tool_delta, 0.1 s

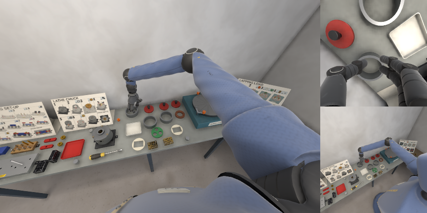R -238 740 679, -8 100 2, -46 -1 -89, 32, tips 0 -28 177, 15 26 178, -15 26 178. Base. Head -12 46. Camera 848, 0 72 69, 100 0 0

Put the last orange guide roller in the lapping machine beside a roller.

R464537515500499495500t500500500i500500500m500499500 B500500500 E501500
